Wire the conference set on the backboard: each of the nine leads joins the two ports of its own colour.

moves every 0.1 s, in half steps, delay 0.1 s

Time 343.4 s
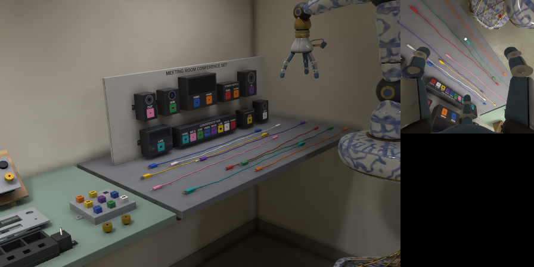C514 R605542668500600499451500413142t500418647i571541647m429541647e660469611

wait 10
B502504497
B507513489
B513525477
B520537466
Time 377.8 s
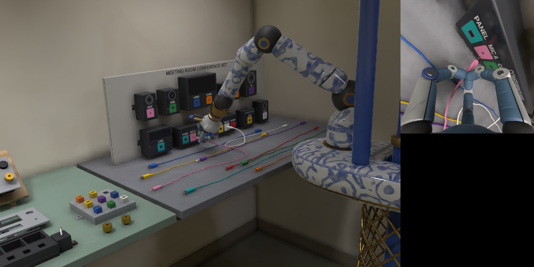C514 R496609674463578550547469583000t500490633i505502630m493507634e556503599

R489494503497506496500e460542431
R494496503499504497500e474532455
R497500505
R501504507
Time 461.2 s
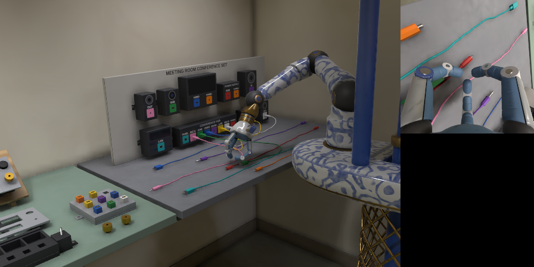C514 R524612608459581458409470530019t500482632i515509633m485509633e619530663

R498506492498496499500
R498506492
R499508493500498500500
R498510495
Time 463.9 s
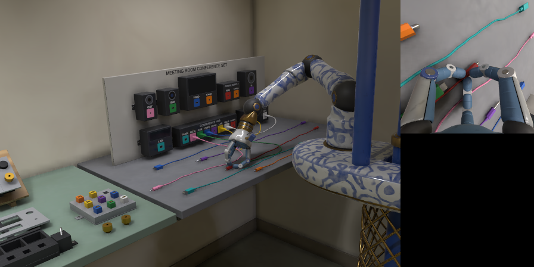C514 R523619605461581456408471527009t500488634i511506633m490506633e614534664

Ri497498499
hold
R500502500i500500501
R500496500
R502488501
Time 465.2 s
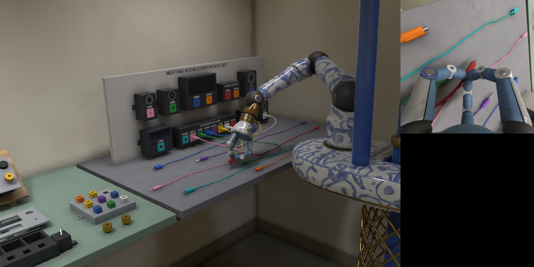C514 R526611608461581456408471527002t500489632i506503629m491506632e620531664

Rt500508495i494497496m511493492
Ri493496495m511492491
Rt500509494i492496495m512492490
hold
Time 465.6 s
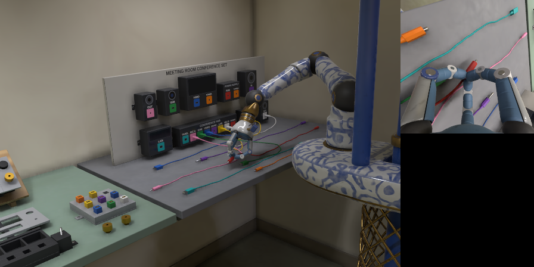C514 R526611608461581456408471527002t500490632i505503629m492506633e620531664

R501492503500502500500
R507472508499506502500
R514448521499512502500e544478494
R522432543497522501500
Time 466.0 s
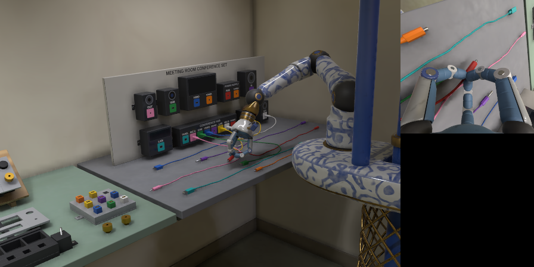C514 R527607609459581457409470530002t500490632i505503629m492506633e625528663

R526434566496532503500t500510493i491495493m513491488
R528450580496538503500t500512492i489494492m515490487
R527470587498540504500t500513491i488493490m517489485
R525484590498540504500e565482476
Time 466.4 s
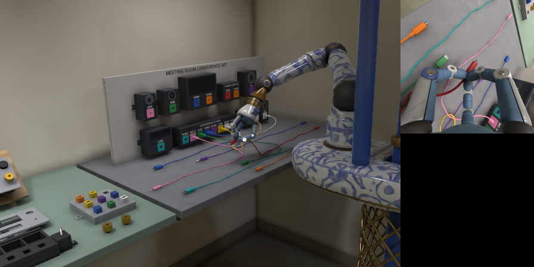C514 R532596623449579466419470551001t500490633i505503629m492506633e641520658

R526492591498540504500t500510493i492495494m513490489e558486476
R526496591498540504500e549482476
R525498590498540504500i491495494e538476475
R525500590500540504500e529472475
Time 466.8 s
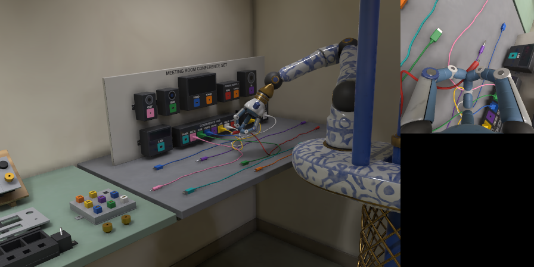C514 R536594642440577481438469572001t500490633i505503629m492506633e651517653

R526500591500540504500e520468475
R526500591500540504500t500512492i490494492m515490487e511464474
R525500590500542504500t500510492i491495493m513491488e500460475
R525500590500542504500t500512492i489494492m515490487
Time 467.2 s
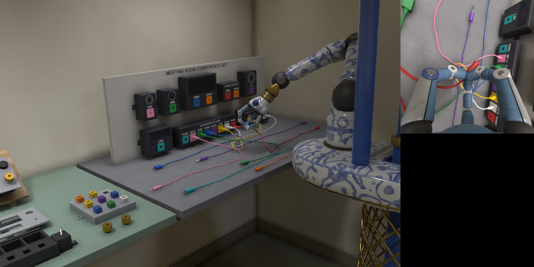C514 R541594662434575499462468587001t500491633i505503630m492506634e654511648

R525500590501540503500t500513490i488493490m517489484
R523500589501540503500t500514489i486492489m518488483
R523502589501540503500
R523504589503540504500
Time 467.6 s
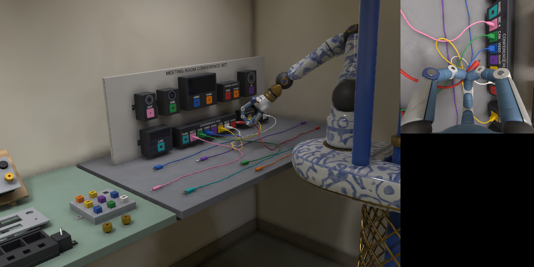C514 R546594681435574518489468594000t500491633i505503630m492506634e648502644

R523510589503540504500
R520514585501540503500
R518522586502542501500
R509534586504542502500
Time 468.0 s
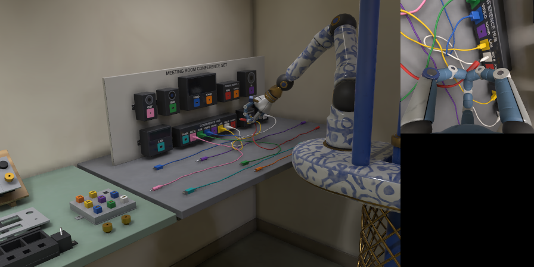C514 R551597700440572536517468593000t500491633i505503630m492506634e629494642

R494540583506538501500
R479546570504532500500
R470544552503526499500
R468536535503518499500
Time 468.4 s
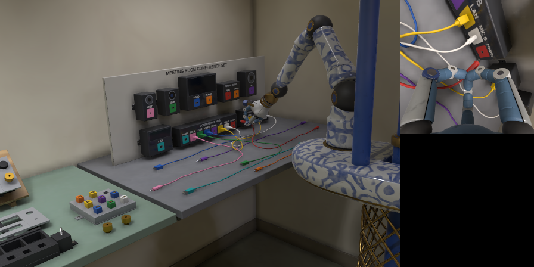C514 R549605716450570551540467585000t500491633i505503630m492506634e608498645

R477524522503512499500
R488514510
Ri487493489
Rt500511492i491495493m514490488
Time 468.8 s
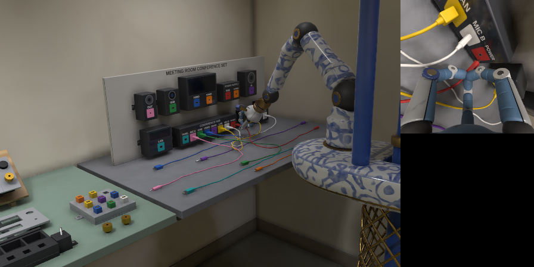C514 R546609721453569555546466582000t500491633i505503630m492506634e601501645

hold
hold
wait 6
R500500500498500499500
R496498503496500495500
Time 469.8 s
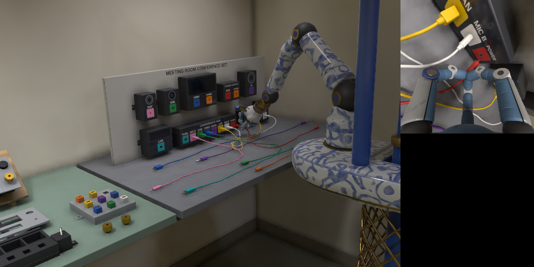C514 R545609720454569555546465582000t500491633i505503630m492506634e601501645

R493496505494500494500
R490496506494498494500
R493496505493498492500
R493496505493498492500
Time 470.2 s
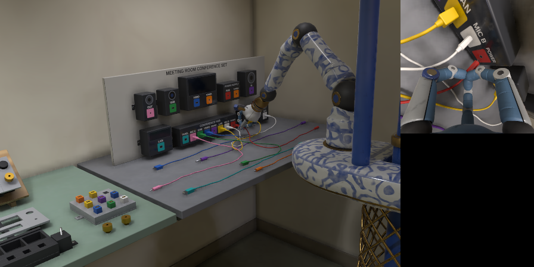C514 R544609721456573552544467583000t500491633i505503630m492506634e602502646

R493496505494498494500
R497500505
R499502506
R499504506
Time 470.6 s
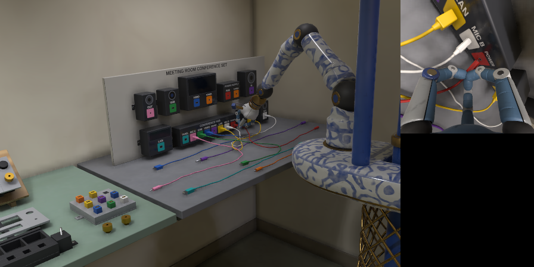C514 R543609722458576549542469585000t500491633i505503630m492506634e603503647

R499504506
R500504504
R500502504
R497500505
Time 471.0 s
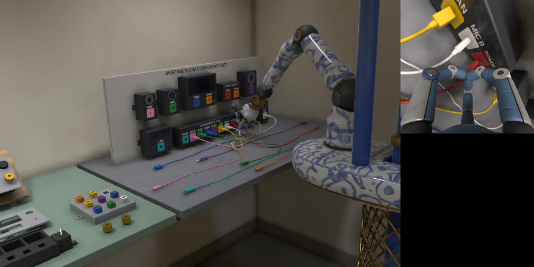C514 R543610723458576549542469585000t500491633i505503630m493506634e603504648

R494500506i490494492m515490486
R493498505t500513491i488493491m516489485
R493498505t500514489i487492489m518488483
R493498505i486492488m518488482
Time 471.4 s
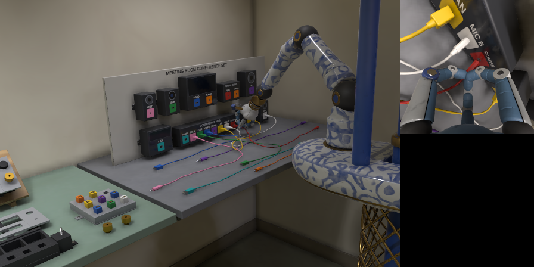C514 R543610724458577549542469585000t500491633i505503630m492506634e603504648

hold
hold
hold
R494500508
R491500509
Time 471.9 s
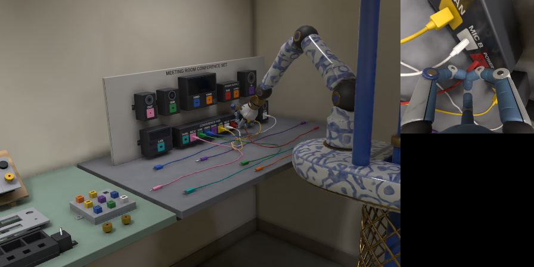C514 R542610724458577549542469585000t500491633i504502630m492506634e603505648

R487498511
R485498515
R484498517t500515489m519488482
Ri487493489
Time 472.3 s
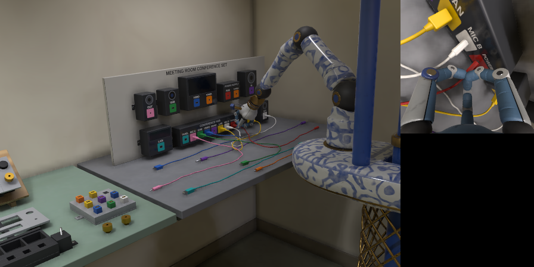C514 R541609725458577549542469585000t500490634i504502629m491505634e602506649

R490500510
hold
hold
R496500503t500514490i489494491m517490484
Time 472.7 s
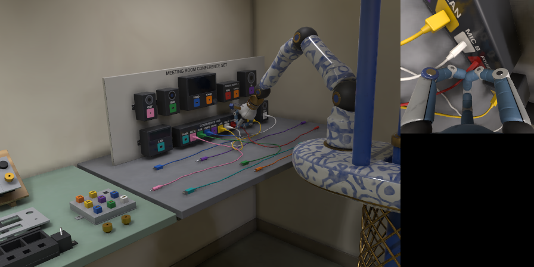C514 R541609725458577549542469585000t500490633i504502629m491505634e602506649

R502498496t500506494i498499497m508495491
R504500497t500496498i508505502m498501497
R504500497t500493499i511507503m493503498
Rt500492500m492503499
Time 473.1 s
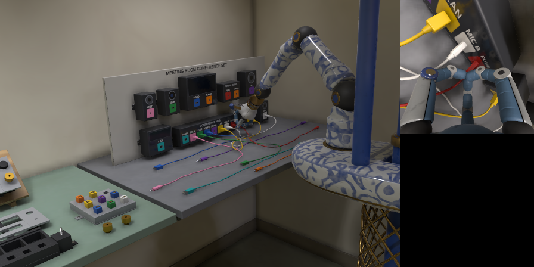C514 R541609725458576549542469585007t500487632i509505630m490506631e602505649

R501496498t500494501m493503501
R506488492500498500500t500498500i504502501m497502501
R513476484500494500500i501501501
R519460472500488500500
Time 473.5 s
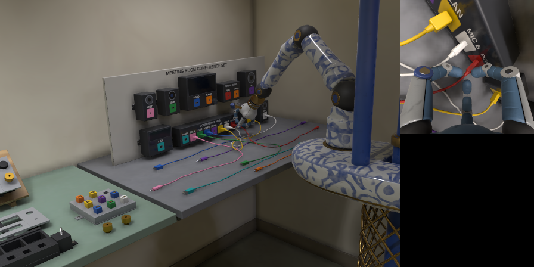C514 R543607723457576549541468586020t500482632i515509632m484509632e605503648

R521452461498482499500m501500500
R511454445499474497500
R497462433499466497500
R483474425498462499500
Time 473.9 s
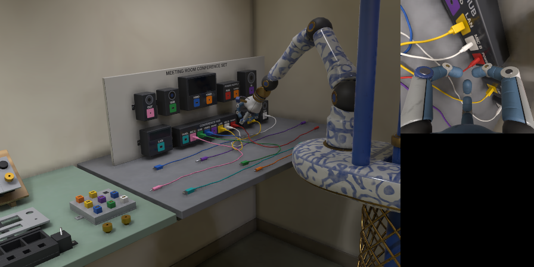C514 R545598712451577541525468591020t500482632i515509633m485509632e619496645

R475482428498462499500
R467492430498462499500
R462498430499460497500
R461502429498460499500e535534523
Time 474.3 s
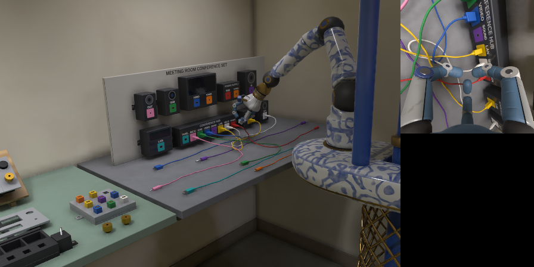C514 R538596697443578526499468595019t500482632i515509633m485509632e628498647

R459504428498460499500e527538526
R458506430498462499500e517538527
R457506432501462498500e508538527
R457506432501462498500e502538526
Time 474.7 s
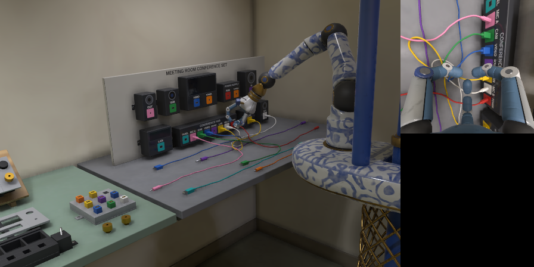C514 R529597682440579509472468591019t500482632i515509633m485509632e631505651

R457506432498462499500
R455506431498462499500
R455508431499462497500
R456508429499462497500
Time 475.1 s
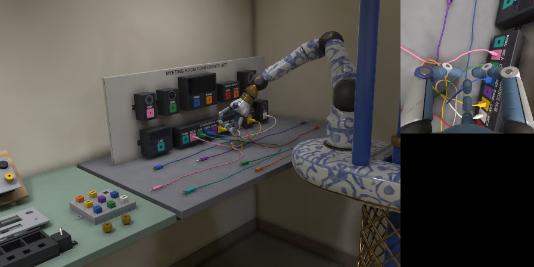C514 R520599667441580493448469580019t500482632i515509633m485509632e628513656

R457510432499462497500
R456510434499462497500
R457514432499462497500
R456518434500464500500e453546516
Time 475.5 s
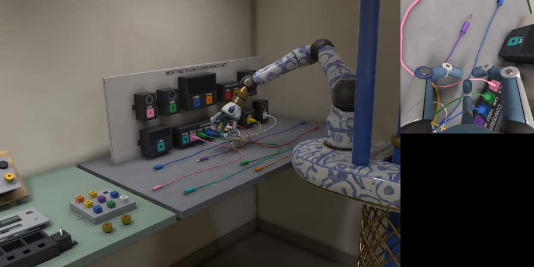C514 R512601653447581477428471563019t500482632i515509633m485509632e620520660

R457522436500464500500e450550514
R463528446499468497500e447548510
R470532459499472497500
R478536473501480498500
